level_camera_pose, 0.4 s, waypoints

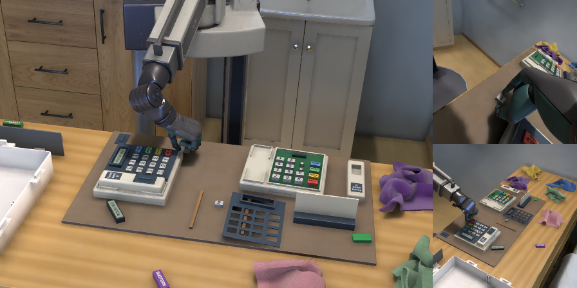R -55 997 1523, -2 98 20, 99 0 11, 13, tips 15 25 122, 15 70 123, 6 36 86, -8 31 78, -18 32 70. Base. Camera 1025, 2 54 84, 100 -3 0
R486749631498598520599500511013t500500500i500500500m500500500r500500500l500500500 B500500500

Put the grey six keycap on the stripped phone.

R486751631498598520599500511014r500500499
